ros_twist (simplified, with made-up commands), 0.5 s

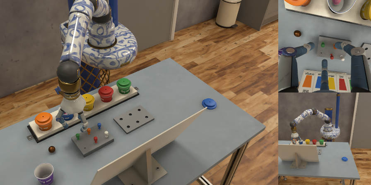R 512 -386 103, 0 0 -100, 33 94 0, 61, tips 0 -38 146, 34 19 147, -33 19 147. Base. Camera 1257 -663 949, -59 46 -66, 59 81 4

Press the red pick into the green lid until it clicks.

twist: {linear: {x: 0.114, y: 0.080, z: -0.041}, angular: {x: 0.00, y: 0.00, z: 0.16}}
gripper: {position: 0.061}
thumb: {thumb_x: 0.000, thumb_y: 0.000, thumb_z: 0.000}
index: {index_x: 0.000, index_y: 0.000, index_z: 0.000}
middle: {middle_x: 0.000, middle_y: 0.000, middle_z: 0.000}
cmd_vel: {linear: {x: 0.000, y: 0.000}, angular: {z: 0.000}}
